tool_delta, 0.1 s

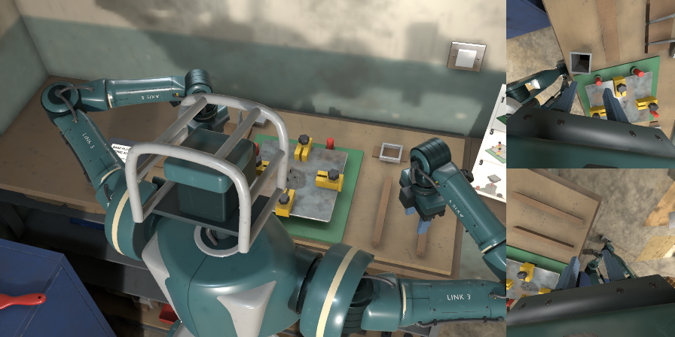R 266 1058 735, 0 100 0, 30 0 -96, 44. L -203 1059 989, 0 100 0, 70 0 72, 48. Base. Camera 1280, -7 76 65, 100 9 0

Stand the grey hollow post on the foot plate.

R500500500 L503496503500500498515 B500500500
